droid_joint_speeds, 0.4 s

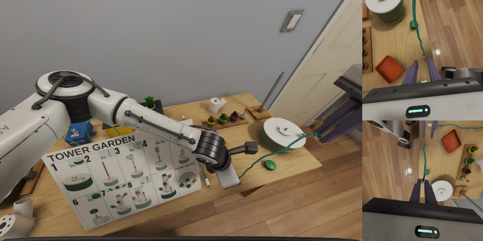R joints 112 81 -92 117 103 -106 -59, 352 -380 291, 0 0 -100, 99 14 0, 12. L joints 86 0 -108 104 64 -48 36, 321 -183 96, 9 -48 -87, -98 -19 0, 31. Torso joints 394. Base. Head 0 49. Camera 148 0 580, 66 0 -75, 0 -100 0

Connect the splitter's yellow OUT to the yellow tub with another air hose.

[0.00, 0.00, 0.00, 0.00, 0.00, 0.00, 0.00, 1.00, -0.08, -0.28, -0.11, -0.45, 0.33, 0.09, -0.52, 0.76, -0.001, 0.000, 0.000, 0.000, 0.00, 0.00]
